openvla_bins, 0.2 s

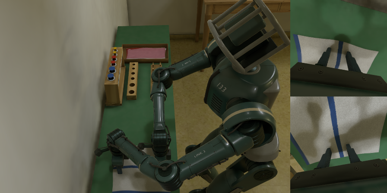R 71 318 1366, 5 72 70, 2 -70 72, 46. L -112 318 1376, 3 72 70, 4 -70 72, 47. Base. Camera 1195, -4 -72 -69

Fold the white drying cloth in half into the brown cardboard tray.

128 129 129 128 128 128 106 128 129 129 128 128 128 108 128 128 128
